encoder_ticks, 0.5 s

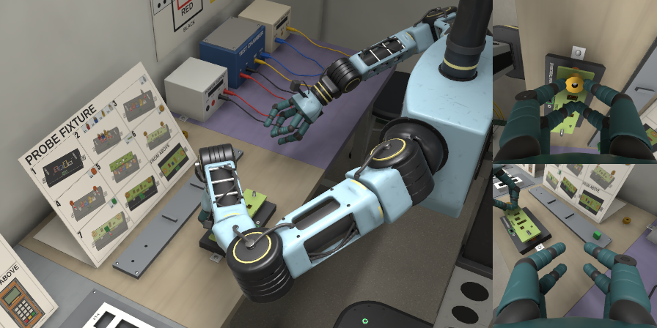R joints 40 64 -69 127 40 -29 113, 455 -83 113, 53 63 -57, 77 -64 0, 25, tips 19 -20 131, 19 20 131, -19 21 131, -19 -21 131. L joints 59 62 -75 113 75 -77 -118, 429 219 64, 3 -13 -99, 98 21 1, 19, tips 18 17 130, 19 -18 131, -19 -4 126, -19 6 127. Torso joints 710. Base. Camera -65 999 1080, 36 -65 -67, -87 -49 0
2502,2779,1262,3493,2503,1718,3329,25,19,-20,131,19,20,131,-19,21,131,-19,-21,131,2718,2748,1194,3334,2901,1174,704,19,18,17,130,19,-18,131,-19,-4,126,-19,6,127,710,0,0,2048

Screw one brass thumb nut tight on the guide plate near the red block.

2502,2779,1262,3493,2502,1718,3330,24,19,-20,131,19,20,131,-19,21,131,-19,-21,131,2739,2732,1178,3308,2958,1123,193,4,18,-7,119,19,18,110,-19,16,113,-19,-15,114,710,0,0,2048
